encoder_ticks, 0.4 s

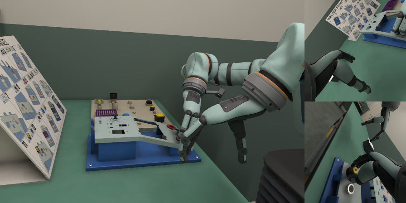R joints 77 62 -44 129 90 -75 28, 494 -66 46, 24 2 -97, 32 94 10, 23, tips 12 23 104, 20 58 105, 5 58 105. L joints 120 76 -83 132 97 -87 105, 503 133 104, 0 -1 -100, -99 15 0, 81, tips 13 10 103, 17 -88 105, 3 -88 105. Torso joints 103. Base. Camera 661 447 294, -15 -94 -29, -99 13 7
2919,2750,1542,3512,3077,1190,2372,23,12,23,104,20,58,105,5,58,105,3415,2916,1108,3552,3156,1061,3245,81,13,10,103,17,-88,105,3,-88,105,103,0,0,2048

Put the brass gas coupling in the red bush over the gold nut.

2977,2662,1433,3626,2877,766,3288,8,14,37,100,19,49,103,5,50,103,3416,2915,1108,3551,3157,1060,3245,81,13,10,103,17,-88,105,3,-88,105,103,0,0,2048
